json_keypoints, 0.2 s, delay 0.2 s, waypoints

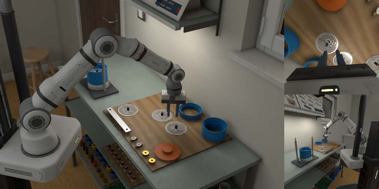R 566 353 88, 0 1 -100, -99 -16 0, 28. Base. Camera 764 -1030 1099, -20 81 -54, 97 25 0
{"arm": {"points": [565.8, 352.5, 207.6, 589.7, 357.2, 87.6, 542.1, 349.2, 87.6]}, "base": [0.0, 0.0, 0.000]}

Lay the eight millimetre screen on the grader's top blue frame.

{"arm": {"points": [585.2, 337.5, 192.9, 609.5, 341.7, 73.0, 561.9, 333.7, 72.8]}}
